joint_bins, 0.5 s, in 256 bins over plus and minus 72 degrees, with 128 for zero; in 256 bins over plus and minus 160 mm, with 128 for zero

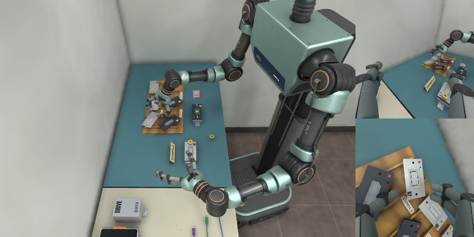R joints 6 6 94 3 -73 44, 557 -281 68, 45 -5 -89, 64 -68 36, 59, tips 0 -39 137, 12 37 139, -12 37 139. L joints 13 20 79 97 -72 7, 573 163 225, 37 -91 -19, -93 -38 0, 126, tips 0 75 145, 12 -74 147, -12 -74 147. Torso joints 818. Base. Camera 679 687 1095, -16 -64 -75, -96 29 -4

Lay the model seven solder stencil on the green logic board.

138 128 115 130 120 127 120 128 128 128 128 128 128 128 128 128 128 128 128 128 128 128 255 128 128 128 128 128 128 128 128 128 128 128 128 128
